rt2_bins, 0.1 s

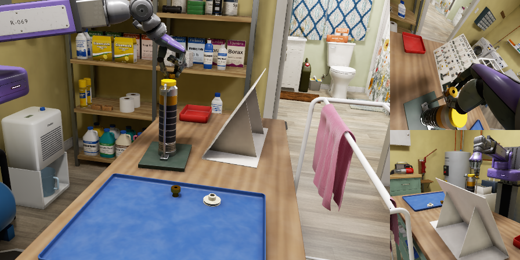R 619 266 285, -1 -2 -100, 77 64 -2, 19, tips 15 31 122, 23 65 122, 6 65 122, -8 28 66, -17 31 57. Base. Camera 908 -838 503, -17 92 -34, 98 19 5

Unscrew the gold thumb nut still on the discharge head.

0 128 128 128 130 127 168 242 128 128 128 128 128 128 128 128 128 128 128 128 128 128 128 128 128 128
